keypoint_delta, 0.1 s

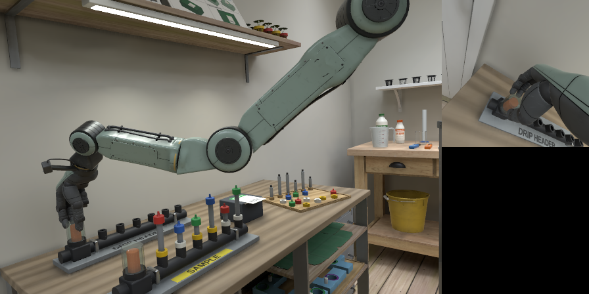R -419 262 844, 0 100 0, -68 0 73, 37, tips 15 26 148, 31 80 150, 9 84 150, -13 50 69. Base. Camera 378, -1 10 100, 100 6 0

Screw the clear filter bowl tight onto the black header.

R502499500483501509517500495t509517497i498492498m499489497r500500499 B500500500
